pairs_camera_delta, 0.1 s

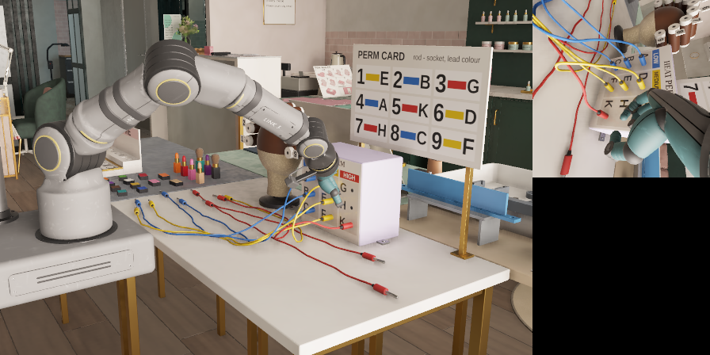R 162 60 1259, 48 84 24, -4 -26 97, 11, tips 14 22 90, 14 56 92, 5 36 62. Base. Camera 486, 0 -97 -25

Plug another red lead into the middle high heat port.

position x=+11 y=+23 z=-37 rotation rx=+0.1 ry=+11.6 rz=+3.0 grip=+1 thumb thumb_x=+0 thumb_y=+0 thumb_z=+1 index index_x=+0 index_y=+0 index_z=+0 middle middle_x=+0 middle_y=+0 middle_z=+0
